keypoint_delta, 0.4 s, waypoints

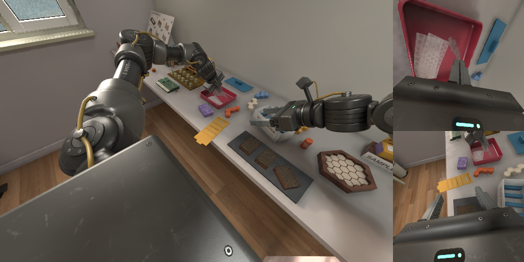R 224 333 363, -54 59 60, 75 1 67, 76. L 137 460 728, 48 80 37, 62 -61 49, 1. Base. Camera 522, 0 75 66, 100 0 0

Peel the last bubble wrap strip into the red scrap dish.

R500500499 L500501501497501498503496503 B500500500
